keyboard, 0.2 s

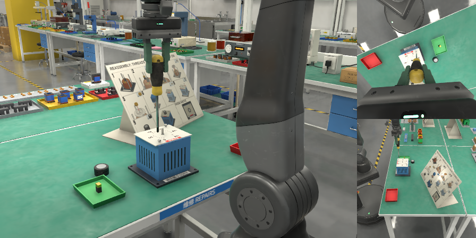R -52 154 846, 0 100 1, -92 0 -39, 31. Base. Camera 469, 0 32 95, 100 -1 0

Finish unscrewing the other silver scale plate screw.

> a22 r5 w18 e18 x3
